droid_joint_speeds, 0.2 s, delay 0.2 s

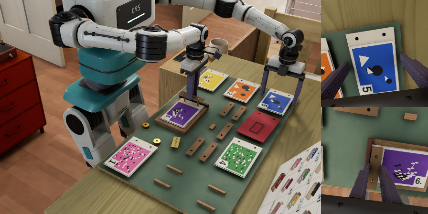R joints 95 -1 -103 95 -86 76 -85, 354 74 76, 0 0 -100, -1 -100 0, 23. L joints 83 25 -94 38 -88 80 -78, 630 306 38, 0 0 -100, 100 -1 0, 119. Torso joints 378. Base. Camera 863 -970 844, -43 69 -58, 84 54 1

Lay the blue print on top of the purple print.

[-0.08, -0.02, -0.07, -0.03, -0.08, -0.07, 0.01, 0.90, 0.00, 0.00, 0.00, 0.00, 0.00, 0.00, 0.00, 0.21, 0.000, 0.000, 0.000, 0.00]
